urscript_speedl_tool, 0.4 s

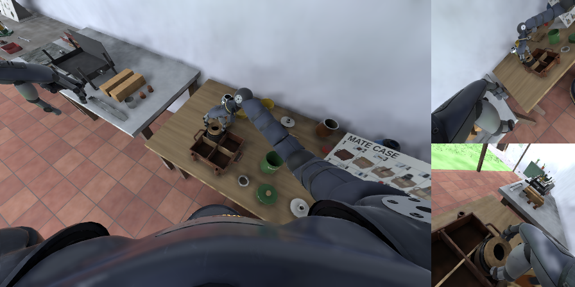R -2 582 432, -3 100 -7, -95 0 32, 66, tips 15 6 124, 24 86 125, 6 87 125, -10 43 56, -22 42 51. L -423 302 304, 0 100 0, -71 0 -71, 53, tips 15 -13 125, 24 -80 126, 7 -81 126, -10 -40 66, -22 -39 59. Base. Head -5 60. Camera 704, 0 87 50, 100 0 0

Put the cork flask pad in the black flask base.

speedl(in_tool([-0.011, 0.000, 0.005, -0.01, -0.06, 0.00]), a=5) # right
rq_move(119) # right
set_thumb([0.000, 0.000, 0.000]) # right
set_index([0.000, 0.000, 0.000]) # right
set_middle([0.000, 0.000, 0.000]) # right
set_ring([0.000, 0.000, 0.000]) # right
set_little([0.000, 0.000, 0.000]) # right
speedl(in_tool([0.000, 0.000, 0.000, 0.00, 0.00, 0.00]), a=5) # left
rq_move(115) # left
set_thumb([0.000, 0.000, 0.000]) # left
set_index([0.000, 0.000, 0.000]) # left
set_middle([0.000, 0.000, 0.000]) # left
set_ring([0.000, 0.000, 0.000]) # left
set_little([0.000, 0.000, 0.000]) # left
set_base([0.000, 0.000, 0.000])
set_head([0.00, 0.00])
